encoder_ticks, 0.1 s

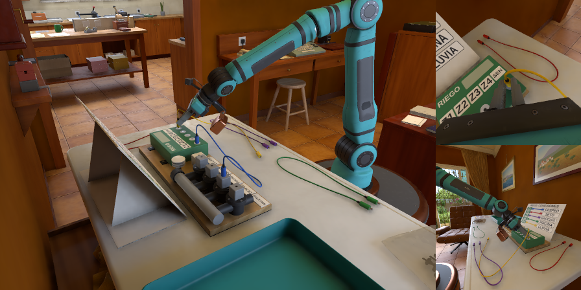R joints 4 6 113 -33 19 -138, 822 -98 100, 67 -23 -70, -33 -95 0, 12. Camera 980 999 558, -24 -86 -46, -96 27 -1
2097,2119,3332,1667,2266,483,12

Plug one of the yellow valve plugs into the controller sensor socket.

2098,2128,3340,1648,2254,503,0
